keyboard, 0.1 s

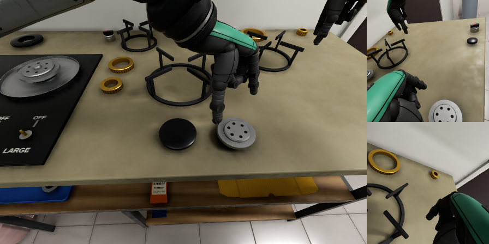R 363 183 459, 0 100 0, 45 0 89, 30, tips 14 16 124, 15 78 125, 6 43 74, -10 40 66, -22 39 59. L 95 193 208, 23 94 -26, -74 0 -67, 62, tips 15 5 124, 15 -100 126, 6 -43 74, -10 -41 66, -21 -39 59. Base. Camera 285, 1 77 64, 100 -1 0

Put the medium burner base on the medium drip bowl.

L> d3 f17 s3 x1
